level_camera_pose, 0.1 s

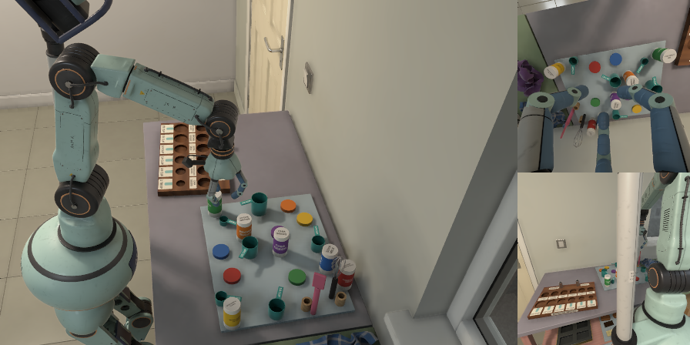R -59 1020 1026, 0 100 0, 47 0 88, 46, tips 0 -33 145, 26 15 145, -26 15 145. Base. Camera 1344, 3 67 74, 100 -4 0
R485755507500600500547500588046t500500500i500500500m500500500 B500500500

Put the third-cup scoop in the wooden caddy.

R490761502500600499560500580058t500496502i506504502m494504502
